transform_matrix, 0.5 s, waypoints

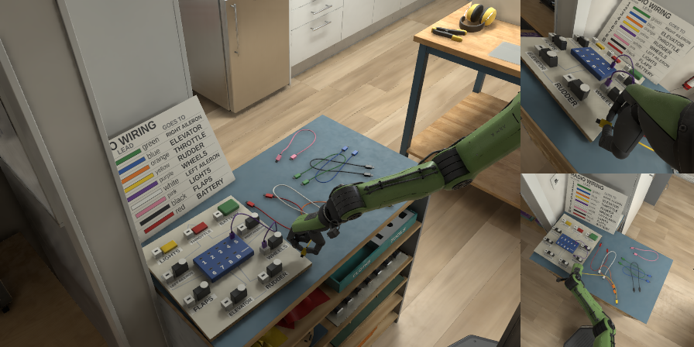R 535 -412 917, 6 10 -99, 56 -83 -5, 2, tips 18 35 106, 18 58 109, 7 45 64, -11 42 57. Base. Camera 975 317 1941, -30 -69 -66, -90 44 -4
matrix: 0.825 0.561 0.060 0.535 0.554 -0.826 0.103 -0.412 0.107 -0.052 -0.993 0.917; gripper: 0.002; thumb: 0.018 0.035 0.106; index: 0.018 0.058 0.109; middle: 0.007 0.045 0.064; ring: -0.011 0.042 0.057
base: 0.000 0.000 0.000

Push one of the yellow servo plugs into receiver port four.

matrix: 0.821 0.563 0.095 0.535 0.553 -0.825 0.116 -0.410 0.144 -0.043 -0.989 0.903; gripper: 0.000; thumb: 0.018 0.039 0.104; index: 0.019 0.054 0.106
